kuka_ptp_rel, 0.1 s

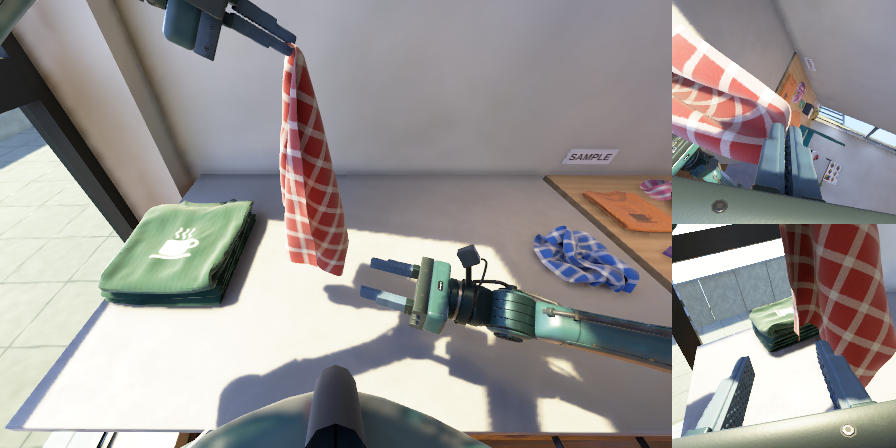R joints 48 65 -84 123 30 15 -154, 386 -64 971, 36 93 -6, 93 -36 0, 55. L joints 97 42 -58 96 104 -66 -92, 511 67 1293, 41 -77 -49, 24 -43 87, 2. Torso joints 399. Base. Head 0 41. Camera 113 0 1335, 75 0 -66, 0 -100 0

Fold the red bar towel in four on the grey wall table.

L: GRIP(1.9)
